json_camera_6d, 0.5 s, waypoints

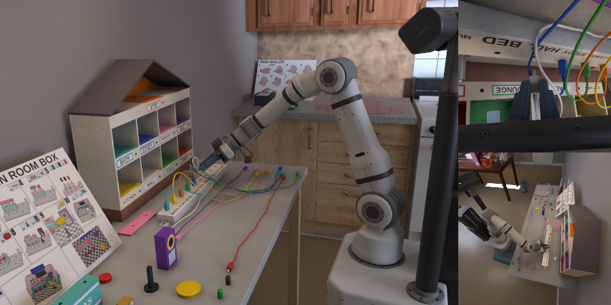R -96 52 1429, -78 63 4, 18 29 -94, 11. Base. Camera 562, -3 -95 -31
{"arm": {"position": [-0.096, 0.052, 1.429], "rotation": [0.602, 0.724, 0.337, 0.181, 0.288, -0.941], "gripper": 0.011}, "base": [0.000, 0.000, 0.000]}

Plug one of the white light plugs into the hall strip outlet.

{"arm": {"position": [-0.114, 0.052, 1.445], "rotation": [0.602, 0.724, 0.337, 0.181, 0.288, -0.940], "gripper": 0.000}, "base": [0.000, 0.000, 0.000]}
